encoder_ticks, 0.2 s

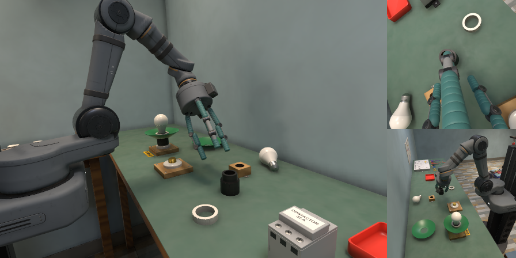R joints -22 17 10 123 -66 73 95, 483 -100 100, 0 -64 -77, -99 -11 10, 66. Torso joints 607. Camera 173 -582 281, 45 87 -21, 88 -47 -6
1792,2239,2162,3443,1297,2874,3128,66,607

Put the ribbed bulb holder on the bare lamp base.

1840,2248,2137,3439,1374,2823,3044,66,607
